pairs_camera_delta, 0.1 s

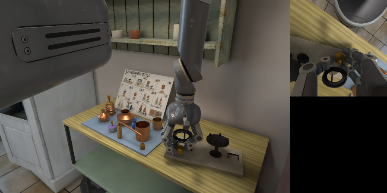R 126 177 695, -1 93 37, -99 -7 13, 29, tips 0 -24 175, 30 17 176, 0 29 179, -30 17 177. Base. Camera 484, -2 -93 -38

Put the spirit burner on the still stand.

position x=+1 y=+3 z=+6 rotation rx=+0.2 ry=+0.0 rz=-0.1 grip=-15 thumb thumb_x=+0 thumb_y=+8 thumb_z=-3 index index_x=+0 index_y=-1 index_z=+0 middle middle_x=+0 middle_y=-15 middle_z=-4 ring ring_x=+0 ring_y=-2 ring_z=-1 | base forward=+0 left=+0 turn_left=+0.0
